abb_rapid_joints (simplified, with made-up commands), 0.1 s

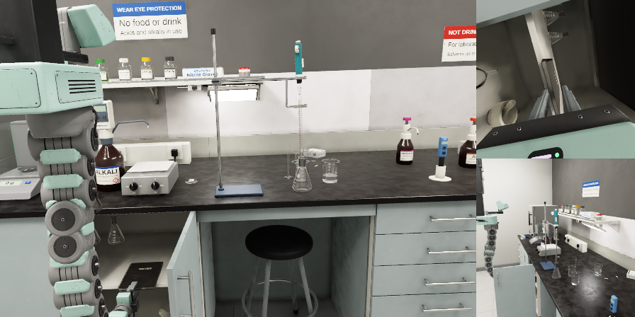R joints -6 -5 1 12 9 18 86, 512 0 500, 100 0 -4, 4 0 100, 32. Torso joints 125. Base. Camera -782 -433 1319, 98 -1 -22, -1 -100 -4
MoveAbsJ [-6.4,-4.9,0.6,12.4,8.5,17.7,86.3], v10, fine, tool0;
g_MoveTo 31.8;
Set_torso [125.0];
Set_base [0.0,0.0,0.0];

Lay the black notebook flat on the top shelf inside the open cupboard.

MoveAbsJ [-6.1,-5.7,1.0,14.6,8.8,15.0,86.2], v100, fine, tool0;
Set_base [0.1,0.0,0.0];
